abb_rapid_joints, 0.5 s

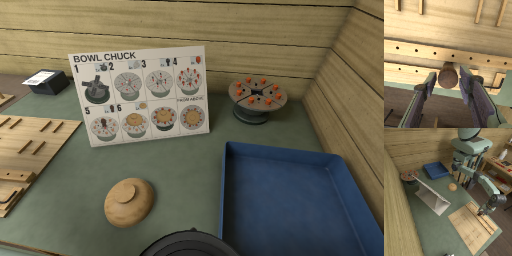R joints -87 102 83 41 87 103 45, 500 621 936, 0 0 -100, -1 -100 0, 45. Torso joints 596. Base. Head -2 45. Camera 237 -3 1329, 71 -2 -71, -3 -100 0
MoveAbsJ [-87.3,102.3,83.3,41.1,86.7,103.5,45.5], vmax, fine, tool0;
g_MoveTo 44.6;
Set_torso [596.5];
Set_base [0.0,0.0,0.0];
Set_head [-2.0,45.0];

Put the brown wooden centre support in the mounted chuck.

MoveAbsJ [-87.5,102.0,83.3,41.5,86.7,103.3,45.3], vmax, fine, tool0;
g_MoveTo 26.5;
Set_head [-2.1,45.0];
